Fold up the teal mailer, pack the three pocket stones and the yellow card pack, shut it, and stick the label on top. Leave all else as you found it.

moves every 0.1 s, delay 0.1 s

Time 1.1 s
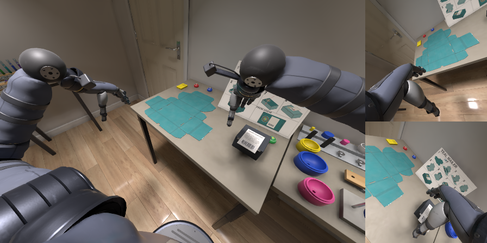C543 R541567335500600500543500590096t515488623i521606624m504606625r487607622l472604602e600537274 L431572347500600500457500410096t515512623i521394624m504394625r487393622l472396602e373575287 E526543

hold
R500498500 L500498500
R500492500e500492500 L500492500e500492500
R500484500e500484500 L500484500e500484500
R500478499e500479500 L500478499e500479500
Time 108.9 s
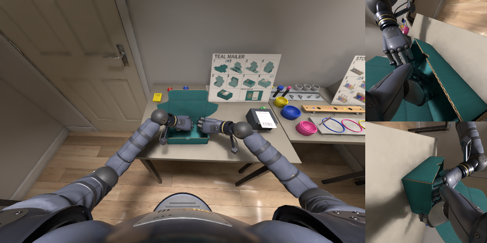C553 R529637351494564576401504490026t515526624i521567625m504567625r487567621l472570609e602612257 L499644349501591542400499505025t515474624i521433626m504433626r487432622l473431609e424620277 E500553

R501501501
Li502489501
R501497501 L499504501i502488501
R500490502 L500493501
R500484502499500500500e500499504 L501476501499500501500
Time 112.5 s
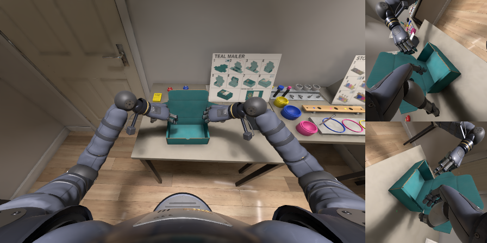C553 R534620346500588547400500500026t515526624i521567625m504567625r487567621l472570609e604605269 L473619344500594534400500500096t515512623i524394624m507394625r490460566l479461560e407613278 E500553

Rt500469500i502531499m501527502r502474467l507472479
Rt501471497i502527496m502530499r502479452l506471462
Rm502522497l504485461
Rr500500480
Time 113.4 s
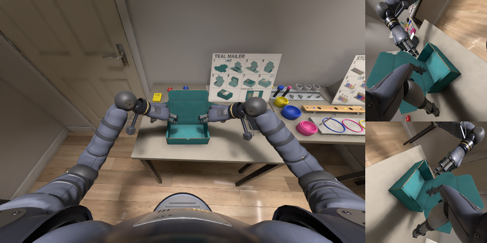C553 R534620346500588547400500500096t515488623i523606624m507606625r490540566l478539562e604605269 L473619344500594534400500500096t515512623i524394624m507394625r490460566l479461560e407613278 E500553

Rl500500498
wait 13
R508499495495506502500 L485499486498499500500t500495501i500503501m500502500
R515498490490512504500 L470497474497499500500t500486501i500513501m500511500
R518497487488514505500 L461496475496499500500t500485501i500515501m500513500e473498474
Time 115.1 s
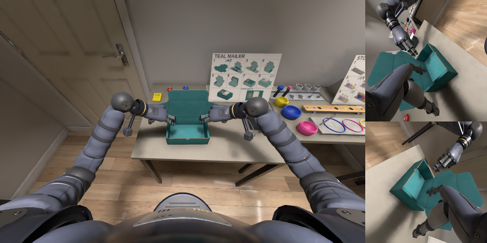C553 R536620344501591542400498506096t515488623i523606624m507606625r490540566l478539560e604605268 L468619340500595533400500499096t515509624i524396625m507395625r490460566l479461560e405613276 E500553

R517497487488514505500 L459496486496498500500t500488500i500512500m500513500
R519498489488515505500e508499487 L463498508496498500500t500495500i500504500m500506500
R519498489488515505500 L468499528495498500500t500498500i500503500m500505500
R519498489487515505500 L475499541495498500500
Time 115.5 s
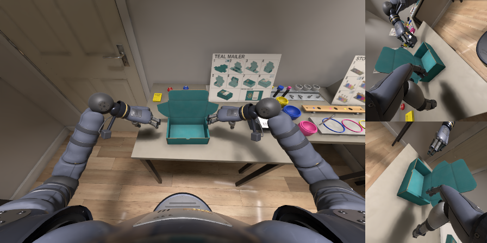C553 R544619338501597526404493528096t515488623i523606624m507606625r490540566l478539560e609604263 L453618338499596528400500497070t515495624i524410626m507409625r490460566l479461560e395611269 E500553

R519498489487514505500 L480500545496498500500i500501500
R519498488488514505500 L483500545497499500500
R519498488488514505500 L483499545497498500500
R519498488488514505500 L483499546496498501500
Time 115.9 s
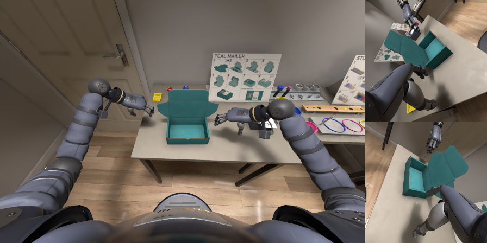C553 R551619333497599510412493547096t515488623i523606624m507606625r490540566l478539560e613602257 L445618354499598522400501495068t515495624i524412625m506411625r490460566l479461560e397605280 E500553

R520499488488515504500 L483500543497498501500
R520499488488515504500 L490500527
R518498489489513505500 L496500509500500500500
R511498492493508503500
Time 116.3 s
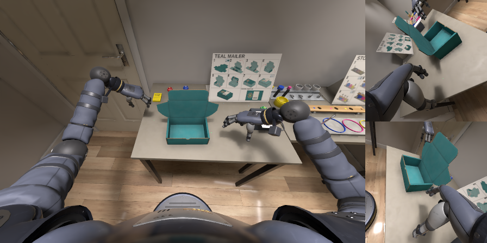C553 R559618327491599493425497566096t515488623i523606624m507606625r490540566l478539560e617598250 L438618371499599517400500493068t515495624i524411626m506411625r490460566l479461560e401597292 E500553

hold
hold
hold
hold
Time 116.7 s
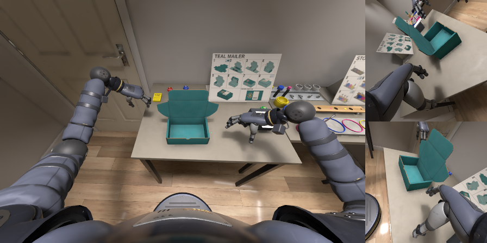C553 R561618325487598488430499571096t515488623i523606624m507606625r490540566l478539560e618597249 L438617371499598517400500493068t515495624i524411626m506411625r490460566l479461560e401597293 E500553

hold
R500499499
R500499498 L500499499
hold
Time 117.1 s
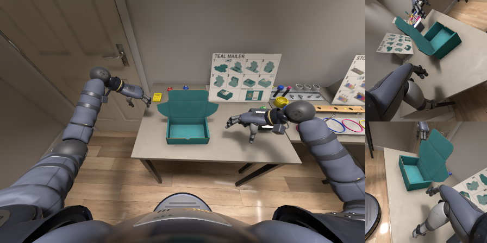C553 R561617325487598488429500571096t515488623i523606624m507606625r490540566l478539560e618597249 L438617371499598517400500493068t515495624i524411626m506411625r490460566l479461560e401597293 E500553

hold
R500499500 L500500500
hold
hold
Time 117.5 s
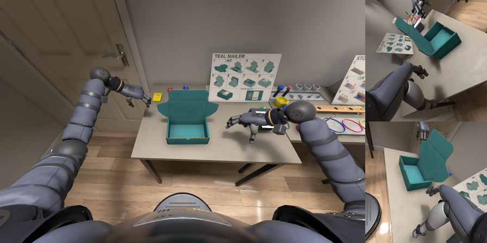C553 R561617325487598488429500571096t515488623i523606624m507606625r490540566l478539560e619597248 L438617371499598517400500493068t515495624i524411626m506411625r490460566l479461560e401597293 E500553

hold
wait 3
B504500498
B515500493
B531500486
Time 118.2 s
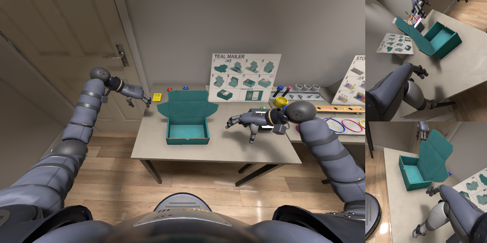C553 R561617325488599488429499571096t515488623i523606624m507606625r490540566l478539560e619597249 L438617371499598518400500493068t515495624i524411626m506411625r490460566l479461560e401597293 E500553

B545499480
B553499476
R501502503 L502502504 B555499476
B551499478
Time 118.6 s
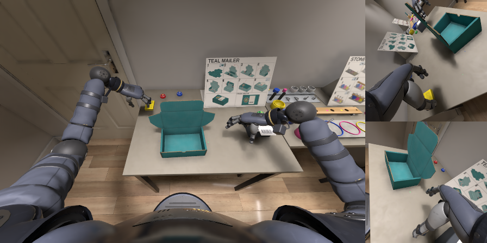C553 R561617325487598488429500571096t515488623i523606624m507606625r490540566l478539560e618597246 L438618371499598517400500493068t515495624i524411626m507411625r490460566l479461560e400597288 E500553

B540499481
R499499498500500500500 L499499497 B525500488
L499498496
hold
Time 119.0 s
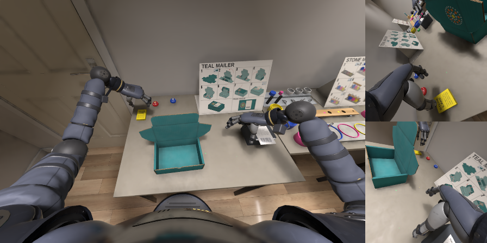C553 R561618324487598487429500571096t515488623i523606624m507606625r490540566l478539560e618597247 L438618370499599517400500493068t515495624i524411626m507411625r490460566l479461560e401597291 E500553

hold
hold
R501501502
hold
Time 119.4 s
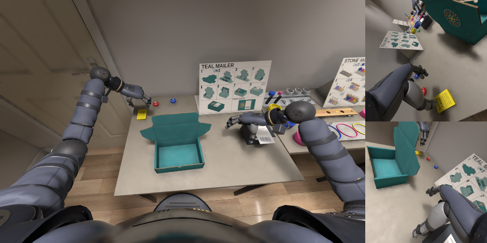C553 R561617325487598488429500571096t515488623i523606624m507606625r490540566l478539560e618597249 L438617371499598518400500493068t515495624i524411626m507411625r490460566l479461560e401597293 E500553

hold
hold
hold
hold
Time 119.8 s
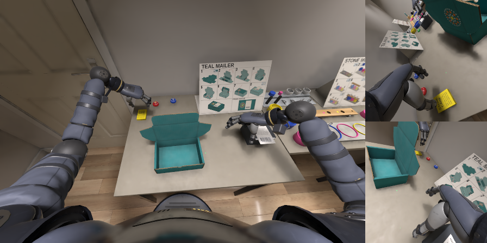C553 R561617325487598488429500571096t515488623i523606624m507606625r490540566l478539560e619597249 L438617371499598517400500493068t515495624i524411626m507411625r490460566l479461560e401597293 E500553

hold
hold
hold
hold
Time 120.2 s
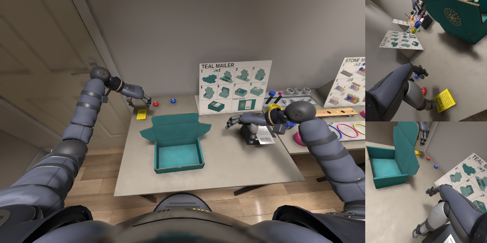C553 R561617325487598488429500571096t515488623i523606624m507606625r490540566l478539560e619597249 L438617371499598517400500493068t515495624i524411626m507411625r490460566l479461560e401597293 E500553

hold
hold
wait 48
L493520505
L487541510500499500500
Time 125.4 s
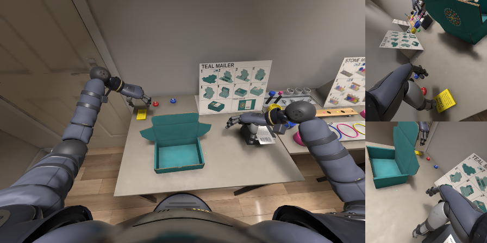C553 R561617325487598488429500571096t515488623i523606624m507606625r490540566l478539560e619597249 L438617371499598517400500493068t515495624i524411626m507411625r490460566l479461560e401597293 E500553

L484550512
L485546511
L490529506
hold
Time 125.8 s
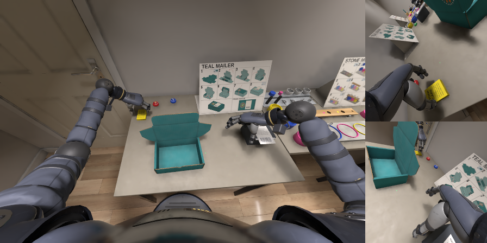C553 R561617325487598488429500571096t515488623i523606624m507606625r490540566l478539560e619597248 L433633375499599517400500492068t515495624i524411626m507411625r490460566l479461560e403599292 E500553

L500499500
L500499500
hold
hold
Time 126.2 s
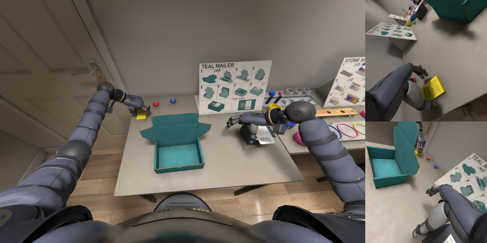C553 R561617325487598488429500571096t515488623i523606624m507606625r490540566l478539560e618597249 L431638376499598517400500492068t515495624i524411626m507411625r490460566l479461560e403599292 E500553

hold
hold
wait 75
L500502500
L500505500
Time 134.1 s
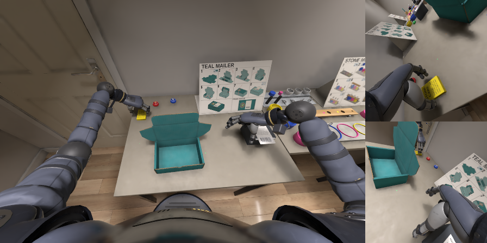C553 R561617325487598488429500571096t515488623i523606624m507606625r490540566l478539560e619597249 L431638376499598517400500492068t515495624i524411626m507411625r490460566l479461560e403599292 E500553

L500513500
L500519500t500496500i500504500m500504500
L500515500t500495500m500505500
L500507500t500495500i500505500m500505500
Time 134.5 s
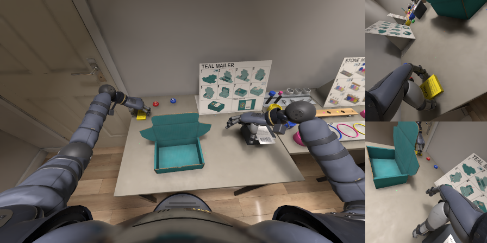C553 R561617325487598488429500571096t515488623i523606624m507606625r490540566l478539560e619597249 L431643376499598517400500492067t515494624i524412626m506412625r490460566l479461560e404600292 E500553

L500502500t500495500i500505500m500505500
Lt500496500i500505500m500505500
Lt500496500i500505500m500505500
Lt500496500i500505500m500505500
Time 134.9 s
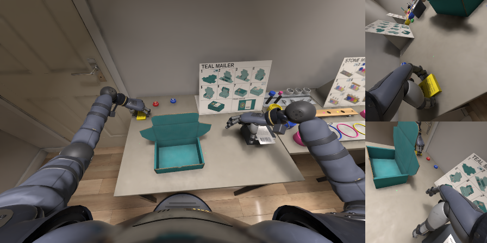C553 R561617325487598488429500571096t515488623i523606624m507606625r490540566l478539560e618597249 L431645376499598517400500492056t515489624i524417625m506418625r490460566l479461560e405601292 E500553

Lt500501500i500505500m500499500
Li500505500m500499500
Lt500496500i500501500m500502500
Lt500488499i499503499m500506499r500500497l500500498
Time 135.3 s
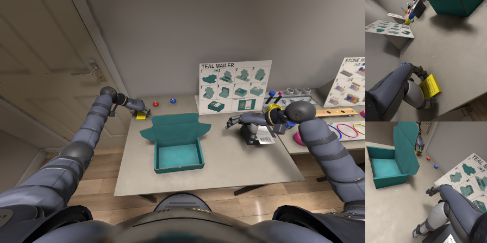C553 R561617325487598488429500571096t515488623i523606624m507606625r490540566l478539560e618597249 L431645376499598517400500492054t515489624i524421626m506420625r490460566l479461560e405601292 E500553

Lt501483498i499506499m500508498
Lr500500497l501500497
Lt501485498i500508499m500508498r500500497
Lr500500497l501499498
Lr500500497l500500498
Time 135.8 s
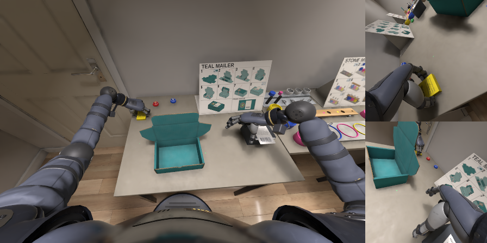C553 R561617325487598488429500571096t515488623i523606624m507606625r490540566l478539560e618597249 L431645376499598517400500492050t515486624i524421625m507421625r490460562l479461556e405601291 E500553

hold
Lr500499497l500500498
hold
hold
Lr500499498l500499498
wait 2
Lr499499499l500499499
hold
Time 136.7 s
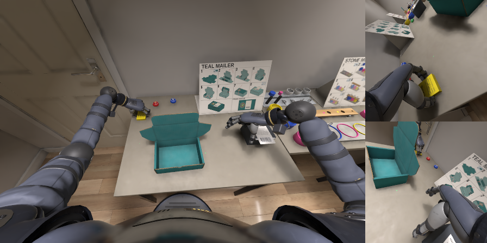C553 R561617325487598488429500571096t515488623i523606624m507606625r490540566l478539560e618597249 L431645376499598517400500492050t515486624i524421625m507421625r490458556l478458551e405601292 E500553

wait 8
L500494500
L500484500
L500466500
L500451499
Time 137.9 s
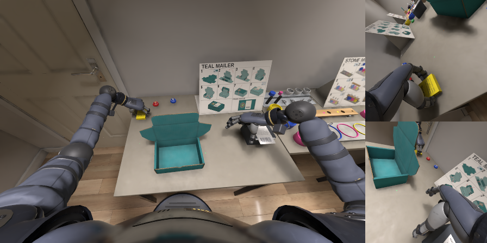C553 R561617325487598488429500571096t515488623i523606624m507606625r490540566l478539560e619597248 L431643376499598517400500492050t515486624i524421625m507421625r489458556l478458551e404600292 E500553

L500444498
L500447494
L499460478
L496474460
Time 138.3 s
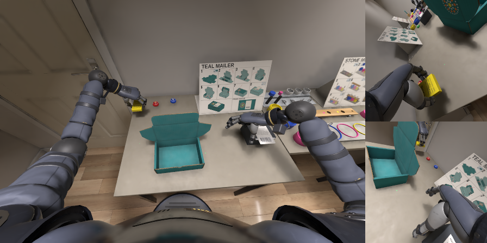C553 R561617325487598488429500571096t515488623i523606624m507606625r490540566l478539560e618597249 L431621375499598518400500492050t515486624i524421625m507421625r489458556l478458551e400595294 E500553

L496488448
L496497444
L496501444
L496501444499499499500
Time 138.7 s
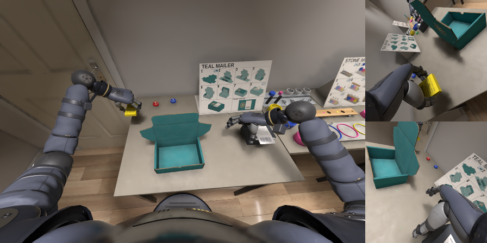C553 R561617325487598488429500571096t515488623i523606624m507606625r490540566l478539560e619597249 L430613358498598518400500492050t515486624i524421625m507421625r489458556l478458551e391600280 E500553

L496501444
L496501443e483506451
L496501443e486504450
L496502444e489502448
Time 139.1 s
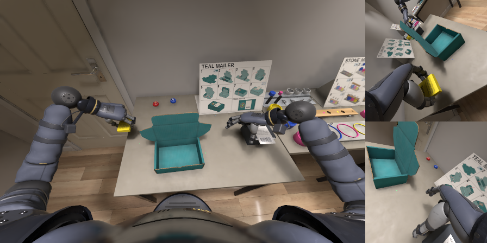C553 R561617325487598488429500571096t515488623i523606624m507606625r490540566l478539560e619597249 L428613332499598518400500491050t515486624i524421625m507421625r489458556l478458551e382603260 E500553

L497501444499500500500e493501446
L500501445e499503447
L514503455
L531506468499499500500
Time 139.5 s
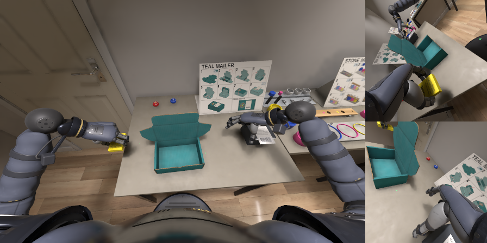C553 R561617325487598488429500571096t515488623i523606624m507606625r490540566l478539560e619597248 L427614311498598518400500491050t515486624i524421625m507421625r489458556l478458551e379604237 E500553

L545508486t502485498r500499499
L552509498e514515523
L554508505e521520533
L555507506e528523536
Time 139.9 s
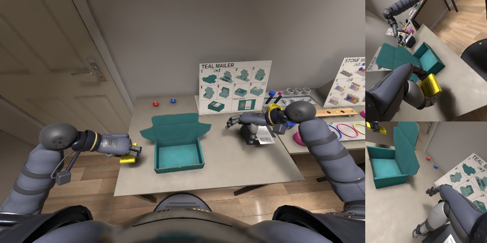C553 R561617325487598488429500571096t515488623i523606624m507606625r490540566l478539560e619597249 L441616300498598517401499490050t516486624i524421625m507421625r490457556l478458551e383609237 E500553

L556507505e534523535
L556508505e539522532
L556508505500499499500e543520528
L552507504e542517523
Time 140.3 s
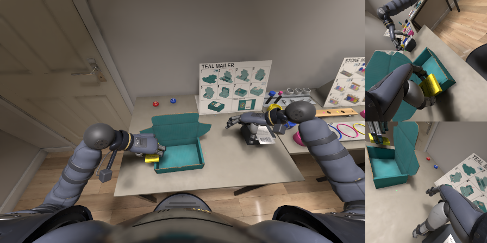C553 R561617325488598488429500571096t515488623i523606624m507606625r490540566l478539560e619597249 L467620302497599517401499490050t516486624i524421625m507421625r490457556l478458551e397618252 E500553

L532504502
L511501501
hold
hold
